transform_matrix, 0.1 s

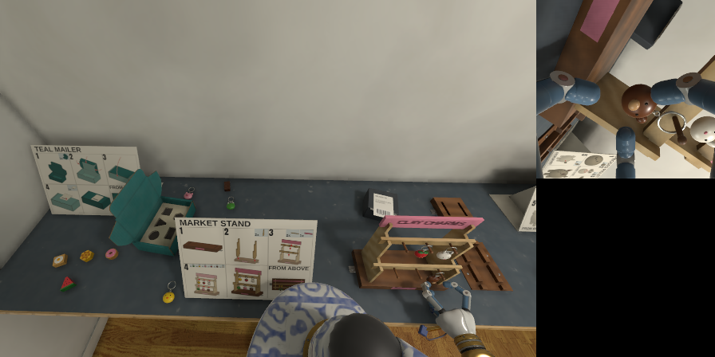R 273 -369 830, 97 1 -23, 23 4 97, 47, tips 0 -32 133, 27 16 133, -27 16 133. Base. Head 2 48. Camera 19 153 1605, 67 2 -74, 4 -100 0
matrix: -0.020 0.229 0.973 0.273 0.999 0.043 0.010 -0.369 -0.039 0.972 -0.230 0.830; gripper: 0.047; thumb: 0.000 -0.032 0.133; index: 0.027 0.016 0.133; middle: -0.027 0.016 0.133
base: 0.000 0.000 0.000
head: 0.035 0.840

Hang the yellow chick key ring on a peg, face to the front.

matrix: -0.011 0.231 0.973 0.235 1.000 -0.001 0.011 -0.369 0.003 0.973 -0.231 0.836; middle: -0.026 0.015 0.132
